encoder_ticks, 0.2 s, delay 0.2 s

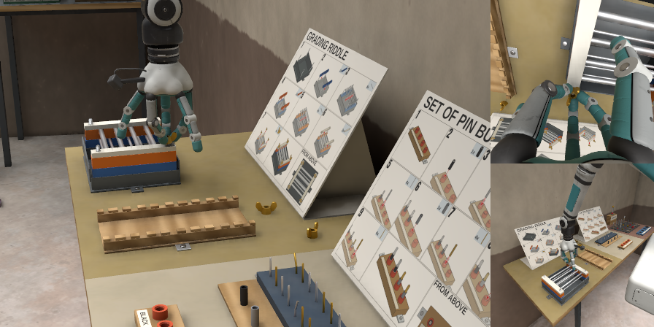R joints 7 47 106 0 28 -45, 564 -61 99, 0 0 -100, 78 62 0, 11, tips 0 -12 146, 90 -29 145, 9 11 146, -7 12 146, -90 -29 145. Torso joints 861. Base. Camera 145 -1547 578, 34 88 -33, 93 -37 -1
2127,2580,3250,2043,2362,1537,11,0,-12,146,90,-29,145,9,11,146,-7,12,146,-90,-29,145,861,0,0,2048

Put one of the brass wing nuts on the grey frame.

2128,2579,3252,2049,2359,1865,0,0,-2,141,90,-30,145,3,4,142,-2,2,140,-89,-29,145,861,0,0,2048
